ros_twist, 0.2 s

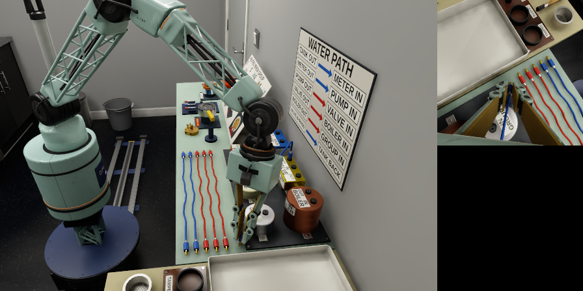R 687 -621 41, -15 -19 -97, -79 61 0, 13. Camera 554 -1172 701, 10 83 -55, 99 -12 0

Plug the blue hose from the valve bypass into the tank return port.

twist: {linear: {x: 0.000, y: 0.002, z: 0.028}, angular: {x: 0.00, y: 0.00, z: 0.00}}
gripper: {position: 0.000}
